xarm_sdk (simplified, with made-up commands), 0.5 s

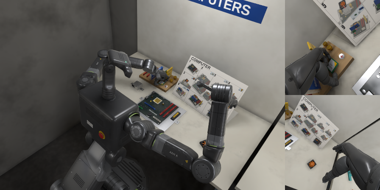R 340 -444 334, 0 0 -100, 100 0 0, 96, tips 15 -12 123, 21 106 124, 4 106 125, -13 107 122, -28 104 102. L 591 95 21, 2 -1 -100, -95 31 -3, 34, tips 15 -13 109, 15 -80 111, 6 -43 75, -10 -40 66, -21 -39 60. Base. Camera -424 -666 1110, 53 49 -69, 69 -72 1
right.set_servo_cartesian([340.4, -444.2, 333.9, -179.9, -0.1, 90.0])
right.set_gripper_position(850)
right.move_thumb(14.9, -12.0, 123.1)
right.move_index(21.1, 105.6, 124.2)
right.move_middle(3.9, 106.3, 125.3)
right.move_ring(-12.6, 106.7, 121.6)
right.move_little(-28.2, 104.3, 102.2)
left.set_servo_cartesian([591.2, 94.5, 21.3, -178.6, 0.1, -108.3])
left.set_gripper_position(299)
left.move_thumb(14.9, -13.1, 109.4)
left.move_index(15.1, -80.4, 110.6)
left.move_middle(6.1, -43.4, 74.5)
left.move_ring(-9.5, -40.0, 66.2)
left.move_little(-21.0, -39.4, 59.5)
base.move(0.0, 0.0, 0.0)

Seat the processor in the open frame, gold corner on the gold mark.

right.set_servo_cartesian([341.0, -444.3, 333.8, -179.9, 0.0, 90.0])
left.set_servo_cartesian([591.3, 94.9, 24.5, -178.5, 0.1, -108.4])
left.set_gripper_position(243)
left.move_thumb(16.0, -18.0, 106.7)
left.move_index(16.1, -75.4, 107.6)
left.move_middle(6.8, -43.4, 74.7)
left.move_ring(-9.5, -39.9, 66.2)
left.move_little(-21.6, -39.4, 59.4)
